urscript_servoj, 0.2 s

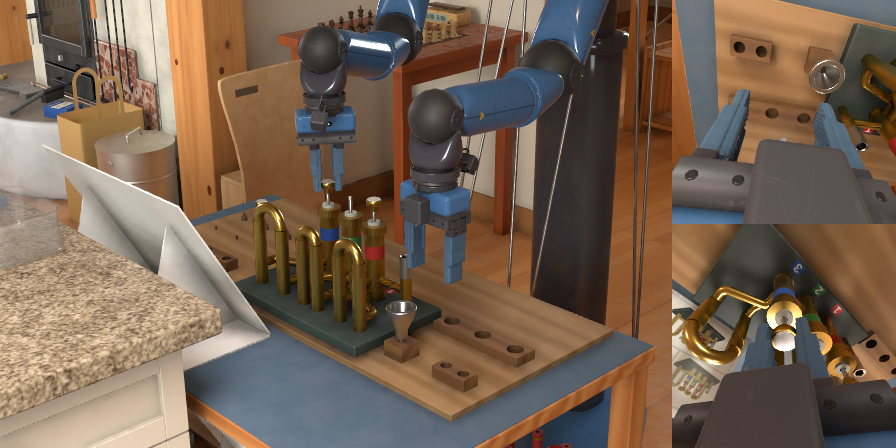R joints -25 28 79 0 -106 150, 548 1 209, 0 0 -100, -82 58 0, 23. L joints 10 31 67 0 -97 -10, 611 308 174, 1 0 -100, 0 -100 0, 64. Torso joints 750. Base. Camera 1668 1336 829, -60 -71 -37, -75 66 -3
servoj([-0.4329, 0.4810, 1.3705, 0.0029, -1.8518, 2.6224]) # right
rq_move(192) # right
servoj([0.1748, 0.5394, 1.1633, 0.0044, -1.6982, -0.1772]) # left
rq_move(80) # left
set_torso([0.750])
set_base([0.000, 0.000, 0.0000])

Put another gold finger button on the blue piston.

servoj([-0.4363, 0.4856, 1.3619, -0.0058, -1.8496, 2.8940]) # right
rq_move(151) # right
servoj([0.1748, 0.5403, 1.1614, 0.0044, -1.6974, -0.1772]) # left
set_base([0.000, 0.000, -0.0003])
